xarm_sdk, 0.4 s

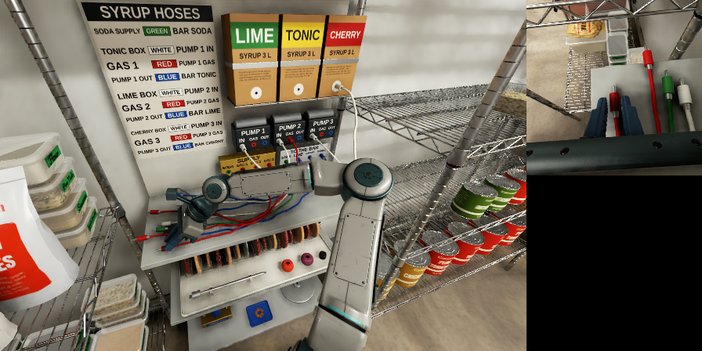R 485 198 26, 7 71 -71, 100 -9 1, 18. Base. Head -23 34. Camera 5 115 532, 76 -33 -56, -39 -92 0
arm.set_servo_cartesian([485.2, 198.1, 25.6, 179.6, -45.1, 85.3])
arm.set_gripper_position(137)
base.move(0.0, 0.0, 0.0)
head.move(-23.2, 34.0)

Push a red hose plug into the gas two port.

arm.set_servo_cartesian([485.3, 198.1, 15.3, 179.5, -45.1, 85.3])
base.move(-0.2, 0.0, 0.0)
